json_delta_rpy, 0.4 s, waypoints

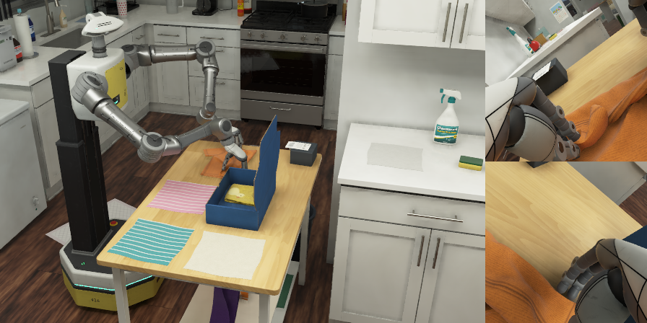R 707 -81 32, -24 0 -97, 97 -4 -24, 56, tips 10 1 134, 25 72 135, 6 73 135, -11 72 132. L 668 137 33, 31 -2 -95, -95 4 -31, 0, tips 17 -40 135, 26 -54 136, 8 -54 137, -11 -51 131. Base. Camera 1223 -2333 1245, -19 87 -45, 98 21 0

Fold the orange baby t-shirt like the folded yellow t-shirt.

{"right": {"position": {"x": 5.6, "y": -0.9, "z": 23.8}, "rotation": {"roll": -0.1, "pitch": -3.7, "yaw": -0.5}, "grip": 0.34, "thumb": {"thumb_x": 3.1, "thumb_y": 16.7, "thumb_z": 0.0}, "index": {"index_x": 0.0, "index_y": -4.0, "index_z": 0.0}, "middle": {"middle_x": 0.0, "middle_y": -5.0, "middle_z": 0.0}, "ring": {"ring_x": 0.0, "ring_y": -4.3, "ring_z": 0.0}}, "left": {"position": {"x": -0.1, "y": -0.1, "z": 0.1}, "thumb": {"thumb_x": 1.9, "thumb_y": -13.5, "thumb_z": -4.0}, "index": {"index_x": -2.2, "index_y": 7.4, "index_z": -2.8}, "middle": {"middle_x": -0.9, "middle_y": 6.0, "middle_z": -3.0}, "ring": {"ring_x": 0.0, "ring_y": 0.2, "ring_z": -0.1}}, "base": {"forward": -0.1, "left": 0.0, "turn_left": 0.0}}
